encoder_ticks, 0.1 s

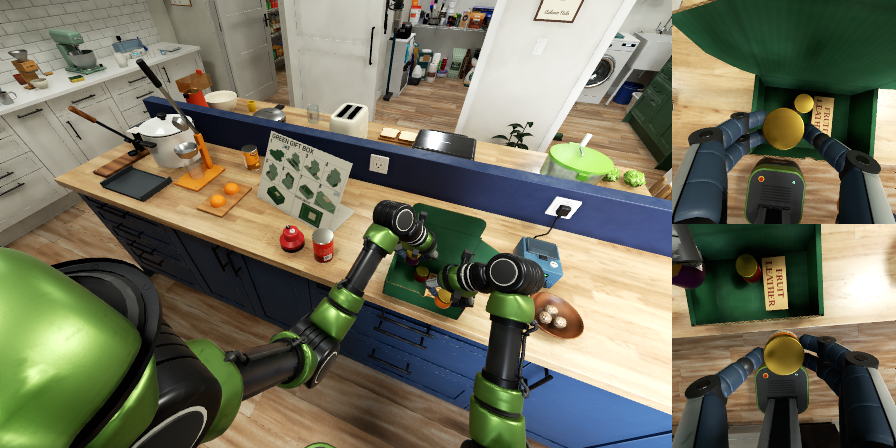R joints -10 17 111 39 -104 111, 570 -69 1072, 26 1 -97, 4 -100 0, 36, tips 0 -28 145, 12 25 146, -12 24 147. L joints -13 26 97 32 -89 106, 669 41 1078, 40 2 -92, 4 -100 0, 36, tips 0 27 145, 12 -26 147, -12 -25 146. Torso joints 709. Base. Head 25 45. Camera 108 35 1718, 64 30 -71, 42 -91 0
1932,2247,3314,2491,868,3308,36,0,-28,145,12,25,146,-12,24,147,1901,2344,3149,2416,1031,3257,36,0,27,145,12,-26,147,-12,-25,146,709,0,0,2048,2333,2559

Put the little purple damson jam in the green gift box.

1935,2249,3261,2502,860,3322,21,0,-21,144,12,17,144,-12,18,145,1887,2323,3074,2417,1121,3208,21,0,18,143,12,-17,145,-12,-19,144,709,0,0,2048,2331,2559
